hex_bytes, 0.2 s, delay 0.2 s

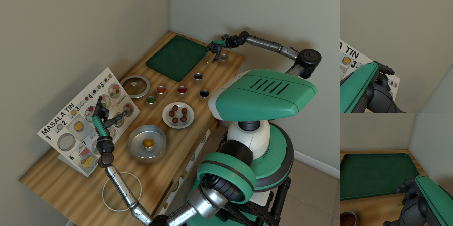R 240 895 1063, -43 88 -20, -42 0 91, 46, tips 15 5 125, 15 88 125, 6 44 74, -10 40 66, -21 39 59. L -238 739 568, 44 -2 90, 83 37 -40, 72, tips 15 12 123, 15 -106 124, 6 -44 75, -10 -40 66, -21 -39 60. Base. Camera 999, 0 81 59, 100 0 0

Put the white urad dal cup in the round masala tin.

5F78737647E97FF82986C800800800800800800800800800800800800800800800800800800800800800418800800800800800800800800800800800800800800800800800800
